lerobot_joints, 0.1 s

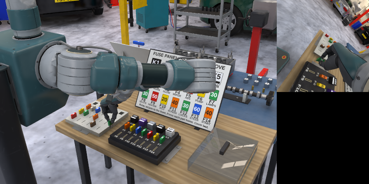R joints 77 39 -110 116 73 -33 -10, 367 35 950, 0 1 -100, 1 100 1, 0, tips 15 37 124, 17 56 125, 6 45 63, -10 42 56, -22 42 51. Torso joints 833. Base. Camera -364 -674 1610, 70 53 -47, 59 -81 -4
{"j1.pos": 76.6, "j2.pos": 38.7, "j3.pos": -110.3, "j4.pos": 116.3, "j5.pos": 73.2, "j6.pos": -32.6, "j7.pos": -10.2, "grip.pos": 0, "thumb_x.pos": 15.4, "thumb_y.pos": 36.7, "thumb_z.pos": 123.8, "index_x.pos": 16.9, "index_y.pos": 55.9, "index_z.pos": 125.5, "middle_x.pos": 6.4, "middle_y.pos": 44.6, "middle_z.pos": 62.7, "ring_x.pos": -10.4, "ring_y.pos": 41.6, "ring_z.pos": 56.1, "little_x.pos": -22.0, "little_y.pos": 42.1, "little_z.pos": 50.9, "t1.pos": 832.8, "forward.pos": 0.0, "left.pos": 0.0, "turn_left.pos": 0.0}

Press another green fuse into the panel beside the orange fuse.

{"j1.pos": 78.3, "j2.pos": 43.3, "j3.pos": -113.0, "j4.pos": 117.3, "j5.pos": 77.7, "j6.pos": -30.9, "j7.pos": -16.7, "grip.pos": 0, "thumb_x.pos": 16.3, "thumb_y.pos": 45.7, "thumb_z.pos": 121.1, "index_x.pos": 18.1, "index_y.pos": 46.8, "index_z.pos": 122.3, "middle_x.pos": 6.3, "middle_y.pos": 44.6, "middle_z.pos": 62.7, "ring_x.pos": -10.2, "ring_y.pos": 43.5, "ring_z.pos": 55.2, "little_x.pos": -21.3, "little_y.pos": 41.3, "little_z.pos": 51.4, "t1.pos": 833.7, "forward.pos": 0.0, "left.pos": -0.1, "turn_left.pos": 0.0}
